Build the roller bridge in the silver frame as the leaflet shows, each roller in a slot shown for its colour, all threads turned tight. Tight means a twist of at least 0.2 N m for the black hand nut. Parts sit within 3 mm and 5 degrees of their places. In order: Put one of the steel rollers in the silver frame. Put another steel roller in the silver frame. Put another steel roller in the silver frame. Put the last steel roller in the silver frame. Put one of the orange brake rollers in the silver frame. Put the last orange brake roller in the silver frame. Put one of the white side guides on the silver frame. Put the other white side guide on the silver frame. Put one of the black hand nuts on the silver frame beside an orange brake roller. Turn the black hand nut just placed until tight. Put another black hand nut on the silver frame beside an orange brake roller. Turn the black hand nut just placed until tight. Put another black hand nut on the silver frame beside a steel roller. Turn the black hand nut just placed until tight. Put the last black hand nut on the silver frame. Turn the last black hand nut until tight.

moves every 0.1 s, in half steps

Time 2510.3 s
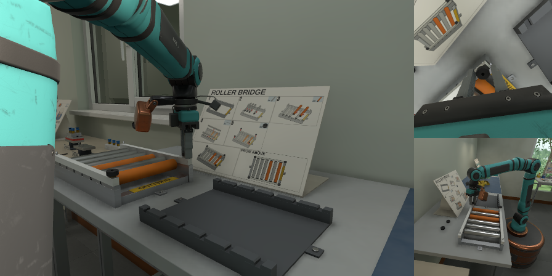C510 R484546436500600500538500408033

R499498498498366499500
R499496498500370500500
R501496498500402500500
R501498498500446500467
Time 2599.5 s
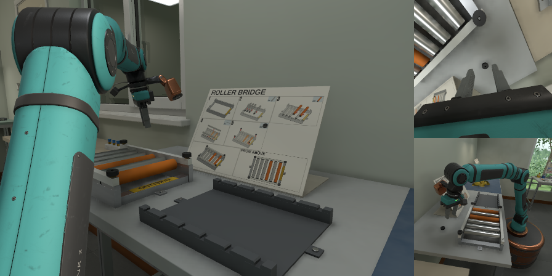C510 R444532496514598514460493591037

R524514504505454495500
R524512504505454495500
R524512504505454495500
R524512504505454495500
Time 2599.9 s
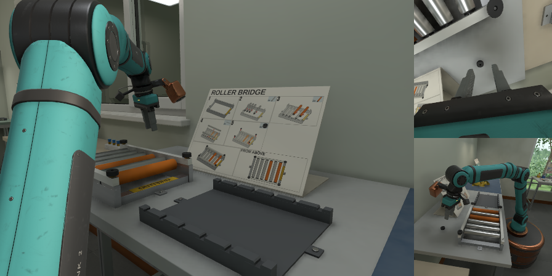C510 R448534498512597520436492577037

R521514506505454495500
R521514506505454495500
R522514504506454493500
R522512504506454493500
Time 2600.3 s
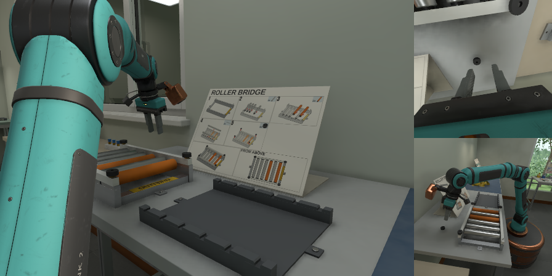C510 R451538499509596525417493556037

R522512504505456495500
R522512504505456495500
R522514504505454495500
R522514504505454495500
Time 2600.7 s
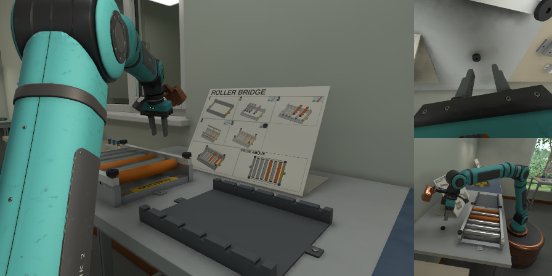C510 R455540500505595530405495531037

R522514504505454495500
R522514504505456495500
R520514503504456495500
R518512503504460495500
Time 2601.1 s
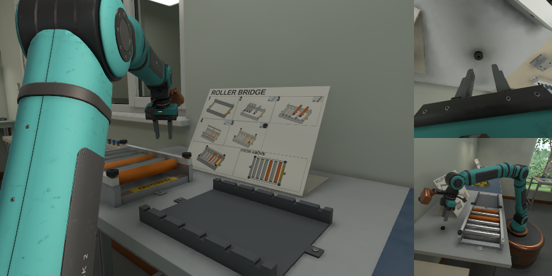C510 R458543501499594533400497504037

R515518504503468497500
R512524503502476499500
R505532504502484499500
R503532505
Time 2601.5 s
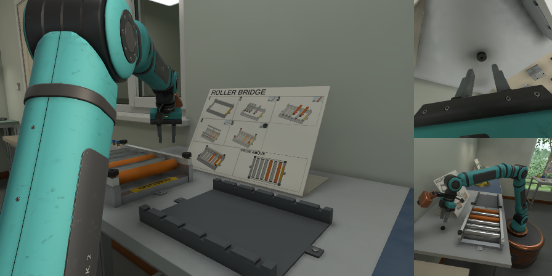C510 R461548502495594534401499487037

R501524504
hold
hold
hold
hold
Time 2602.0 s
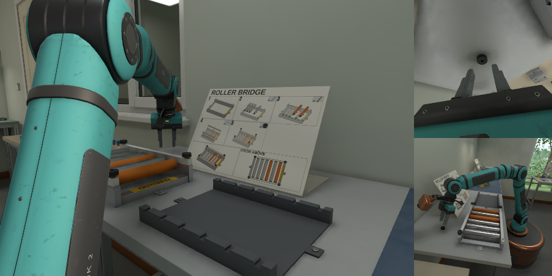C510 R461551503495594534401500486037

hold
R499514502
R498532506
R500546508
R500544506
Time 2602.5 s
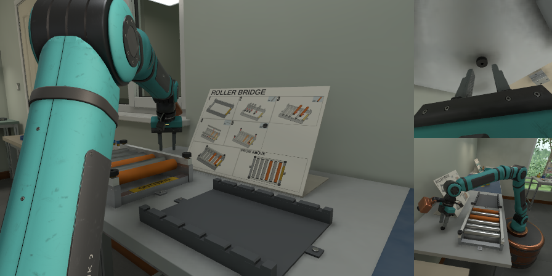C510 R460556504495594534401500486037

R501538504
R499532504500498500500
R499520502
hold
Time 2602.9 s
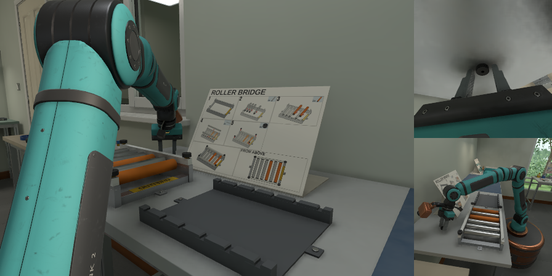C510 R460562505495594534401500485037

hold
R501496498
hold
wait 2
R501496498500500500462
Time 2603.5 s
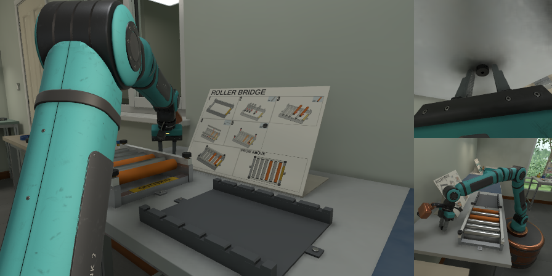C510 R460562505495594534401500485037

hold
hold
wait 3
R497476495
R491456489
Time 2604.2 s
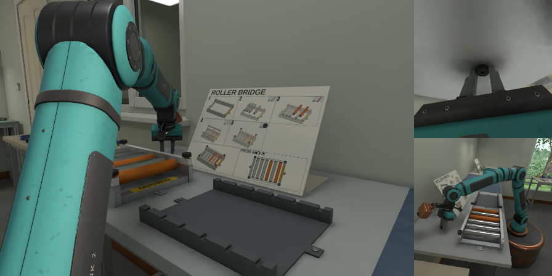C510 R460562505495594534401500485025

R471438476502498501500
R449434459500494500500
R427434443500490500500
R411432432500490500500
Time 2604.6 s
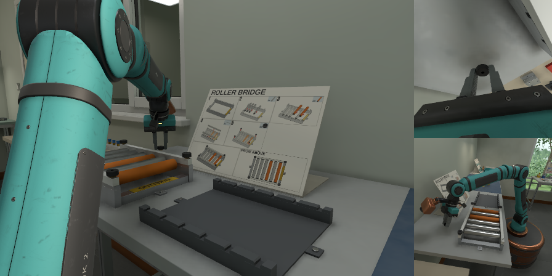C510 R453552500494594534402500482025

R402432426500488500500
R398434424499488502500
R398436424499488502500
R397442422499490502500
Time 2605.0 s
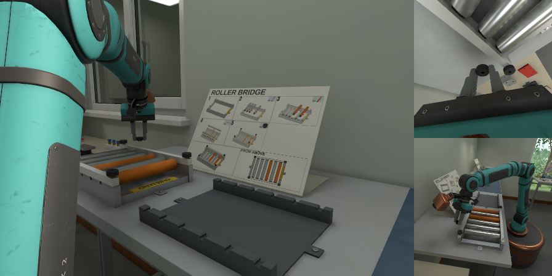C510 R436541488492594534403500476025

R395448422500490500500
R391454420500490500500
R389464422499490502500
R387474421499490502500
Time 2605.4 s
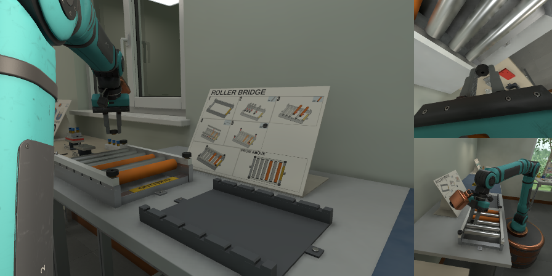C510 R417533474490594533405500470025

R385482421499490502500
R385490421500490500500
R386494423499492502500
R393498427499492502500
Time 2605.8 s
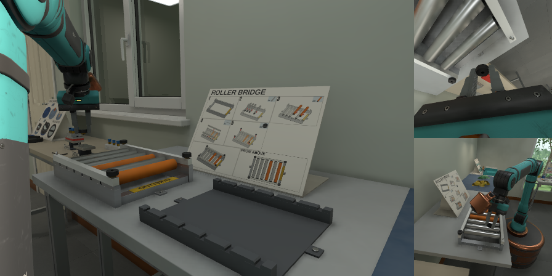C510 R397531461488594533406500465025

R411510438499494502500
R434524453500494500500
R460536470
R479538484
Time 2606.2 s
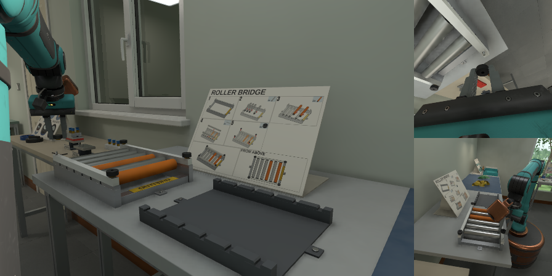C510 R384535453487594532408500462025

R494526492
R499512496
hold
R501498498
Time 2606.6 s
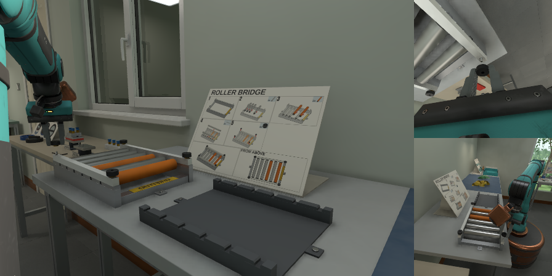C510 R383539452487594532408500461025

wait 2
R501502498
R501506498
R501510498
R503510497
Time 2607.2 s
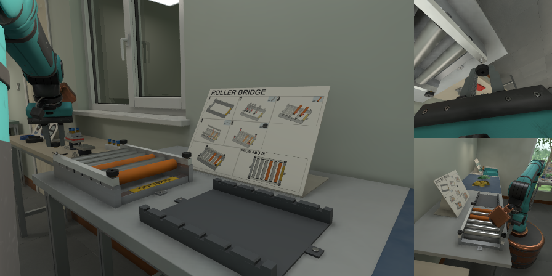C510 R383540452487594532408500461025

R503510497
R503508497
R501508498
R501508498
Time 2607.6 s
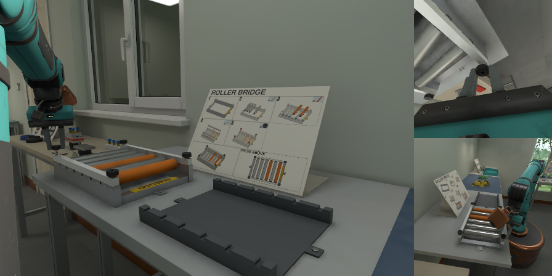C510 R383542452487594532408500461025

R501508498
R501508498
R501508498
R501512498
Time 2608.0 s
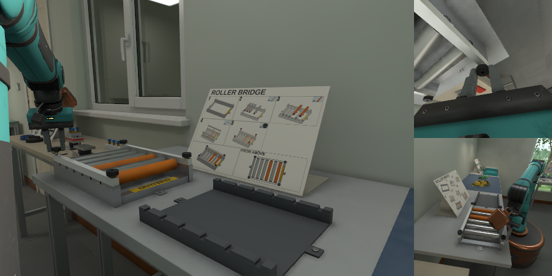C510 R383544452487594532408500461025

hold
hold
hold
R501496498
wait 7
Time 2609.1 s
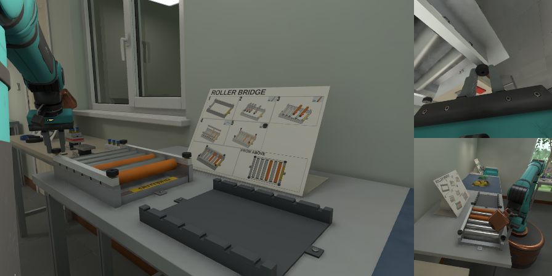C510 R383544452487594532408500461025

R501496498500500500510
R501496498500500500508
hold
hold
R501498496498498499500
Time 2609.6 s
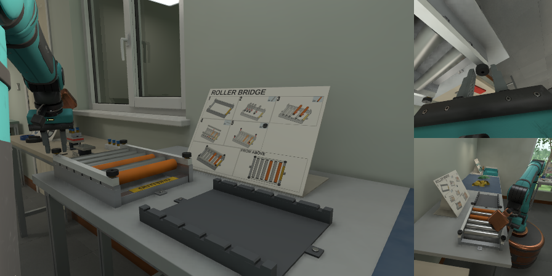C510 R383544452487594532408500461033

R501500496487490494500
R502502494476480489500
R501502496469474485500
R504500495465472482500
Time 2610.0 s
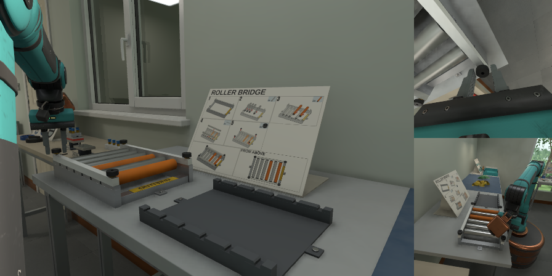C510 R383545451490598518413500451033

R504498493466472480500
R504496493470474479500
R504496495479482486500
R501496496489490493467
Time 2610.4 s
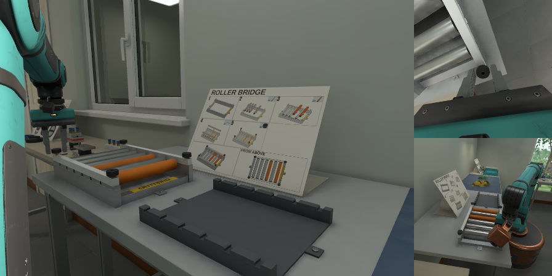C510 R383545451499600501420500440033

hold
R501496496
hold
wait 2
R501496496500544500500
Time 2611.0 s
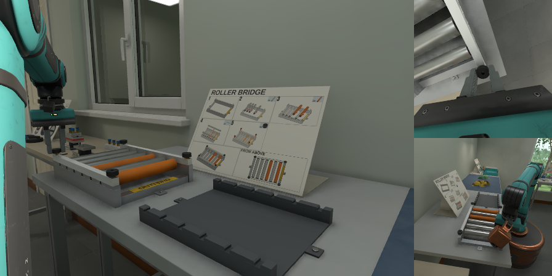C510 R383545451500600500420500439025

R501496496500588500500
R501496496500622500500
R501496496500630500500
R501496496500632500500
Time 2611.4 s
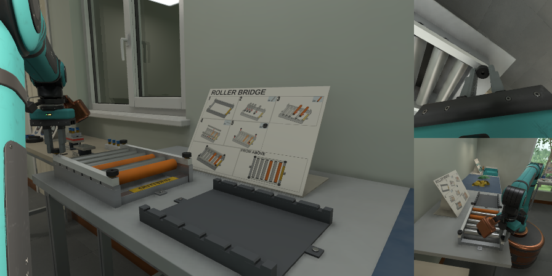C510 R383545451500600500400500503025

R501498496500632500500
R501498496500632500500
R501498496499632502500
R499498498499632502500
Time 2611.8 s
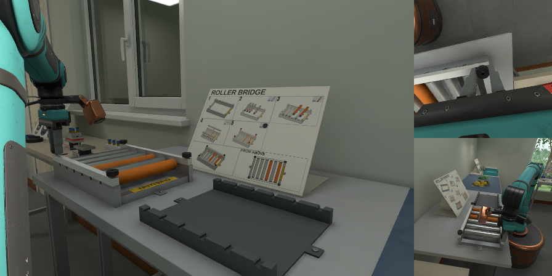C510 R384545451500600500432499573025

R499498498499632502500
R499498498500630500500
R499498498500630500500
R499498498499630502500
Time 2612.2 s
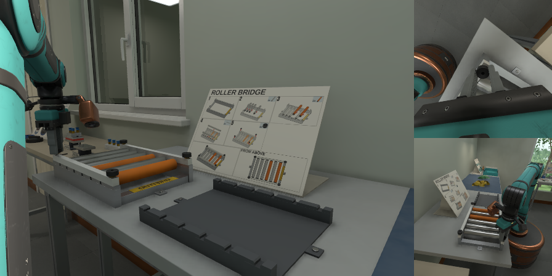C510 R384545451500600501503499600024

R499498498499632502500
R499498498499632502500
R498498499499624502500
R498498499499588502500
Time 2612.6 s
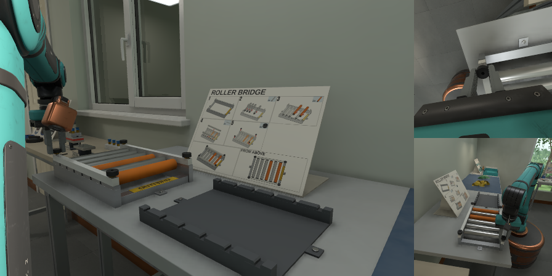C510 R384545450500600500572500570024

hold
hold
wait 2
R501496498500500500500
hold
